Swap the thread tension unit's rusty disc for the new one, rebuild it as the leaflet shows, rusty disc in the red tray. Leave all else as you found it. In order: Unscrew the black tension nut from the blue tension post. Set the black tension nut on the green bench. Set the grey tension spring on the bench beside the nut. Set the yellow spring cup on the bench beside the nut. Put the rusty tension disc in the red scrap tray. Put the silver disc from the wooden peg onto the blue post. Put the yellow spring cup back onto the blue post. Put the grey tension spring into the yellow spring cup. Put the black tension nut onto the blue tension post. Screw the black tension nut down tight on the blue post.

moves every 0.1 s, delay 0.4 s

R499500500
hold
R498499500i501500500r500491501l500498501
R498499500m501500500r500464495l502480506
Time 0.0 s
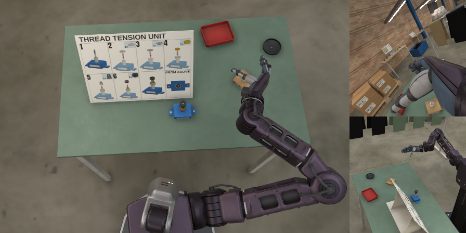C570 R559731373461529588591499540081t513490603i518589604m503590605r489590602l476588586e602725280

Ri502500500m502500500r502446473l505455497
Rr502456456l506448473
Rl504466460
hold
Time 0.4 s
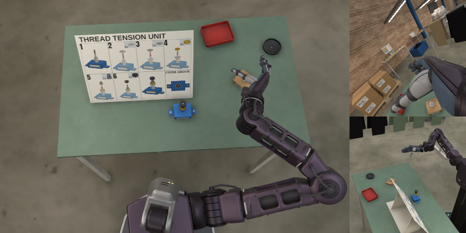C570 R559731373461529588591499540081t513490603i518589604m503590605r489577603l477583588e602725280

Rl500500487
Rr500500498l501500498
Rr500500498l500500498 B501497500
B502491500
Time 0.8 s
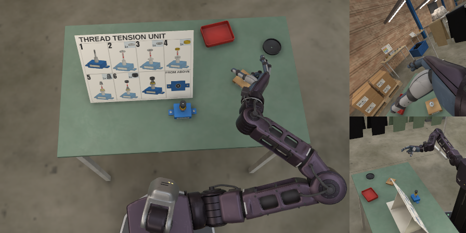C570 R559731373461529588591499540081t513489603i520589604m505590605r491533560l482532555e602725280

Rr500500498 B505482500
B508472500
B510463500
Rr500500499 B511456500
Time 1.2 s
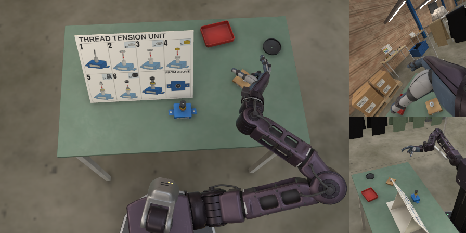C570 R559731373462529588591499540081t513489603i520589604m505590605r491533558l482532551e603726281

B513451500
B515446500
Rr500501499 B516443500
B516441501
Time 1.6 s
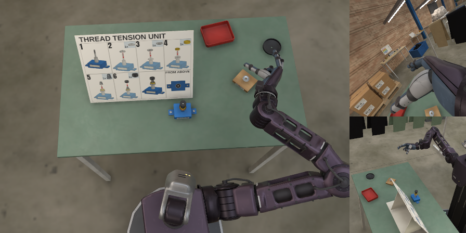C570 R571731378461529588591499540081t513489603i520589604m505590605r491533557l482532550e613726285

B515441501
B515442500
B515444500
B514449500
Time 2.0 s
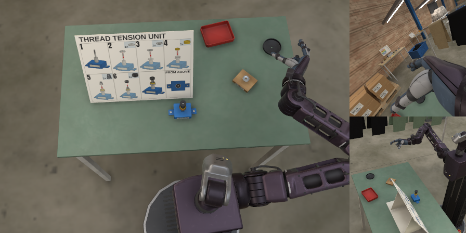C570 R597731390461529588591500540081t513489603i520589604m505590605r491534555l482532550e640726297

B512454500
B510462500
B508470500
B506478500
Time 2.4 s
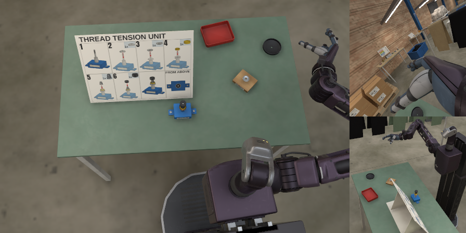C570 R619731400461529588591499541081t513489603i520589604m505590605r491534555l482532550e662725307

B504488500
hold
hold
hold
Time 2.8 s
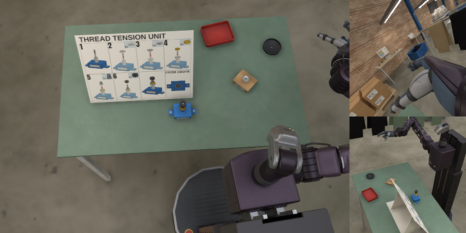C570 R631731405461529588591499541081t513489603i520589604m505590605r491534555l482532550e673725312

hold
hold
hold
hold
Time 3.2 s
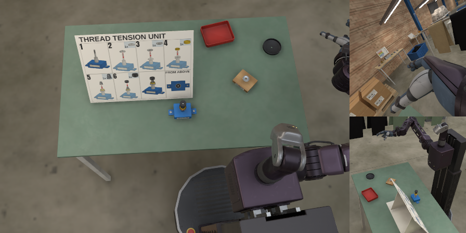C570 R632731406461529588591499541081t513489603i520589604m505590605r491534555l482532550e676725313

hold
R499500500
R501502501
R503506501498500502500
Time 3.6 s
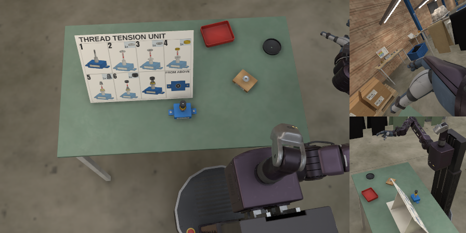C570 R633731406461529588591499541081t513489603i520589604m505590605r491534555l482532550e676725313

R506511502497500503500
R507517503495499504500
R507523505494498506500e507532504
R502529508492496507500e506539509
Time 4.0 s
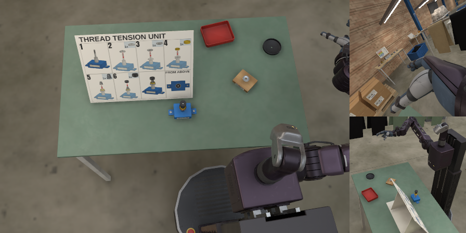C570 R634732406461529587591501541081t513489603i520589604m505590605r491534555l482532550e677727313

R494534511491494508500e504544515
R483538513490490507500e499547519
R468539516490485507500e495548527
R451537517491480506500e486544536
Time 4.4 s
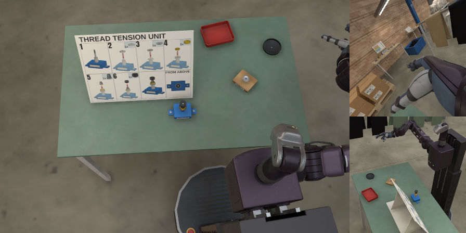C570 R636741408456533583590511543081t513489603i520589604m505590605r491534555l482532550e680739315

R432531517492475504500e479541544
R416525513494470502500e472533549
R401516507496466498500e464521555
R390507497500462494500e455512559
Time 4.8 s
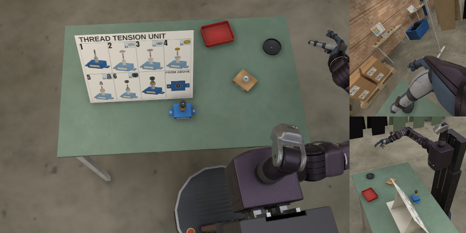C570 R627756412440538571580525554081t513489603i520589604m505590605r491534555l482532550e679754322

R383499485503460491500e446501560
R383496472506458487500e442488556
R388494460510458483500e439476550
R399495452514460480500e436465542
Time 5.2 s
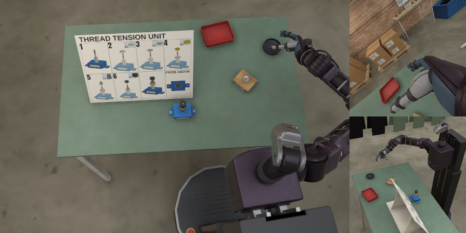C570 R584765415415543529544530585081t513489603i520589604m505590605r491534555l482532550e662769349

R412499447516462478500e438457532
R426505446517464476500
R440511448518467475500e440453513
R454516454518472476500e446450504
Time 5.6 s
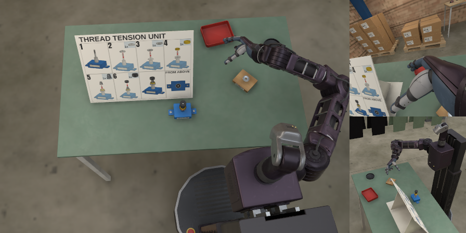C570 R539764399423562486493513599081t513489603i520589604m505590605r491534555l482532550e635761371

R468517463518476477500e452453497
R477517470518480478500e456460493
R484517479516484481500e463467490
R490515485513487484500e469473489
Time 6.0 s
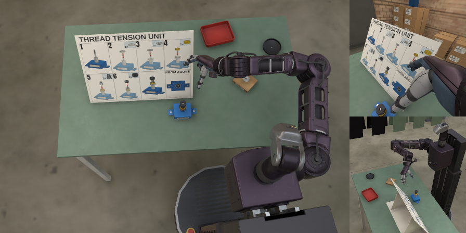C570 R514769378459589477450499587081t513489603i520589604m505590605r491534555l482532550e610742377

R494511490510490487500e477479490
R497507494508493491500e484485492
R499504497504497495500
R500501498501499498500
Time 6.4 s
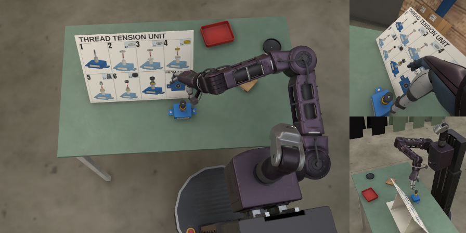C570 R508777369490599493430498571081t513489603i520589604m505590605r491534555l482532550e594727373

hold
hold
hold
hold
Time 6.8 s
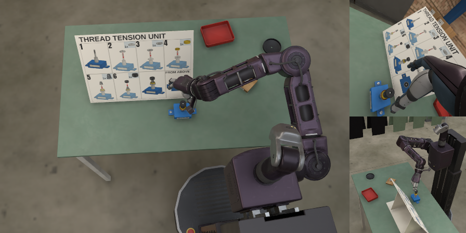C570 R507779368500600500425500566081t513489603i520589604m505590605r491534555l482532550e590723371

hold
R499500499
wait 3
R500503498t500511501i500486501m500488500
R501506498t500512501i500485501
R502512497501500500500t500513501i500487500m500488500
R503517496t500512500i500490500m500488500
R504520496t500512500i500488500m500488500
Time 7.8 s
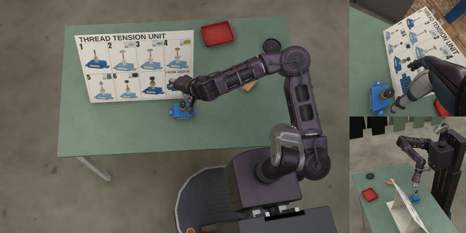C570 R507779368500600499425500566081t513491604i520586605m505587605r491534555l482532550e590724371

R504520496t500512500i500489500m500488500
R503519497t500505500i500495500m500495500
R501516498t500503500i500498500m500495500
R500514499t500503500i500499500e495505500
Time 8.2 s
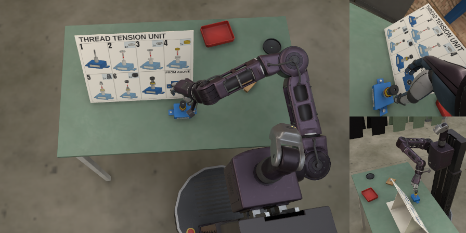C570 R509786367500600500425500566049t513508605i520568606m505570605r491534555l482532550e590727372

R499512499t500507499i500495499m500496499l500500499e496504500
R499509499t500502500i500499500m500499500
R500506499l501500500
hold
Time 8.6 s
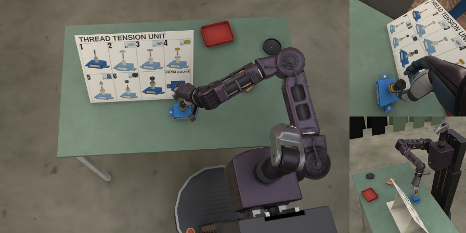C570 R509793366500600500425500566036t513514605i520562605m505563605r491534555l482532550e589731373

R500501499i500501500
hold
hold
hold
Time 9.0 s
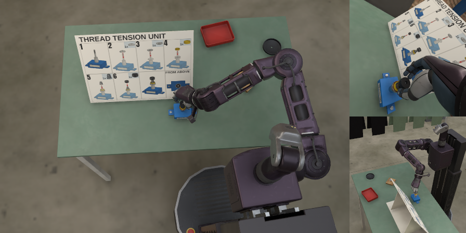C570 R509796366500600500425500566032t513517605i520561605m505562605r491534555l482532550e588732374

Rt500506500i500495500m500495500
hold
Ri500495500m500495500
Rt500505500i500495500m500495500
Rt500500499i500495500m500495500
Ri500495500m500495500
Rt500501500i500498500m500499500
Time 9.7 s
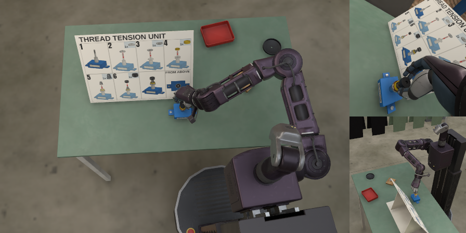C570 R509796366500600500425500566024t513521605i520557605m505558605r491534555l482532550e588732374

Rt501511498i499497499m500497498l500501499
Rt502519495i499494497m500493496r500500497l500500498
Rt502523492i499491496m500490495
R499499499500493499500t501515496i499493498m500493497l501500498
R499499499500480499500t500514496r500500498l501500498
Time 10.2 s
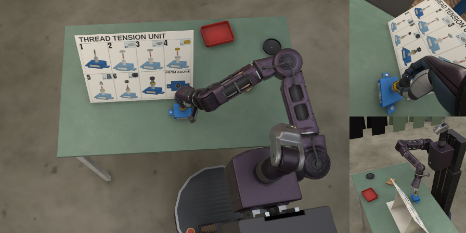C570 R509796366500600500425500566019t513521605i520553606m505554606r491534555l482533550e588732374

R500499499500467500500r500500498
R500500499500458500500i499494498r500500498l500500498
R500500499500456500500
R499500500500457500500t500516495i499493498m499492497r500500498l500500498
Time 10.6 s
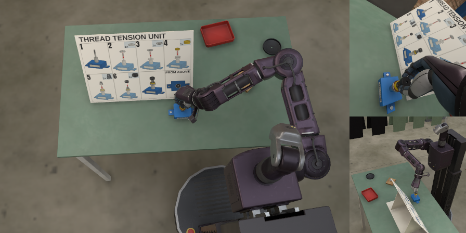C570 R509796366501600500421500561017t513523604i520552605m506554605r492534553l483533548e589732374

R499500500500459500500t501519494i499491497m499491496r500500498e506536507
R499500500500461500500t501521493m499491496l500501498e501549507
R499500500500464500500r500501498
R499500499500475500500
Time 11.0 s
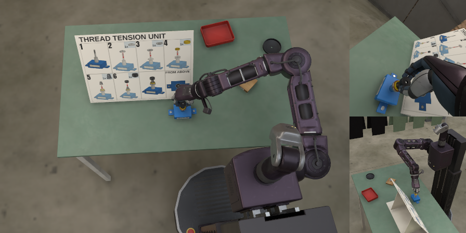C570 R510796366500600500400500500017t513523604i520552605m505553605r492534550l482533545e596735376

R499500499500488500500t499521493l500501499
hold
hold
R499500499501500499500t500519494i498492497m500492497r500501499l500501500
